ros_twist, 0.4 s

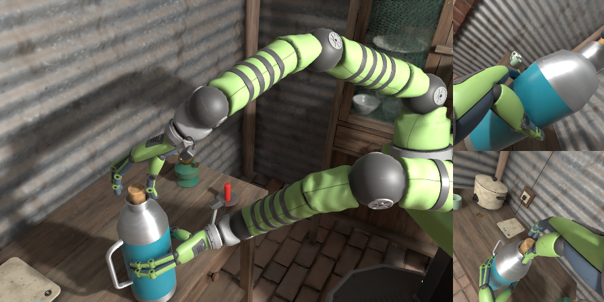R 871 -42 347, 11 -4 -99, 94 -31 11, 66, tips 15 34 146, 23 114 143, 6 115 144. L 901 -63 165, 86 -48 -17, -48 -87 0, 110, tips 15 13 145, 23 -113 142, 7 -113 143. Camera 844 605 899, -18 -80 -58, -97 22 -1

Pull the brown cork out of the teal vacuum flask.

right_twist: {linear: {x: -0.002, y: -0.001, z: 0.000}, angular: {x: 0.00, y: 0.00, z: 0.00}}
right_gripper: {position: 0.050}
right_thumb: {thumb_x: 0.005, thumb_y: 0.039, thumb_z: -0.004}
right_index: {index_x: 0.000, index_y: -0.020, index_z: 0.003}
right_middle: {middle_x: 0.000, middle_y: -0.024, middle_z: 0.000}
left_twist: {linear: {x: 0.000, y: 0.000, z: 0.000}, angular: {x: 0.00, y: 0.00, z: 0.00}}
left_gripper: {position: 0.095}
left_thumb: {thumb_x: 0.000, thumb_y: 0.000, thumb_z: 0.000}
left_index: {index_x: 0.000, index_y: 0.000, index_z: 0.000}
left_middle: {middle_x: 0.000, middle_y: 0.000, middle_z: 0.000}
